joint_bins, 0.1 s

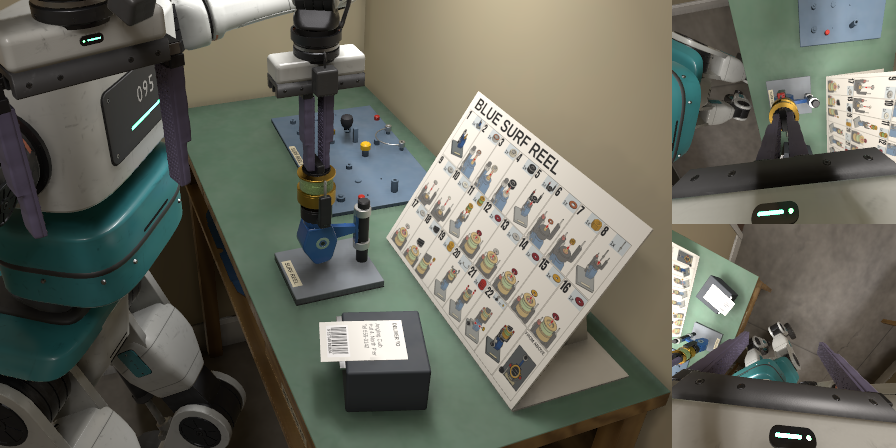R joints 164 61 -110 115 143 -115 100, 243 -278 405, 0 0 -100, -63 -78 0, 128. L joints 97 41 -73 124 107 -105 -152, 335 145 220, 0 0 -100, 84 54 0, 12. Torso joints 318. Base. Camera 552 -786 757, -16 81 -56, 98 20 1

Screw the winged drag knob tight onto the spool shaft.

128 128 128 128 128 128 128 255 128 128 128 128 128 128 124 103 128 128 128 128
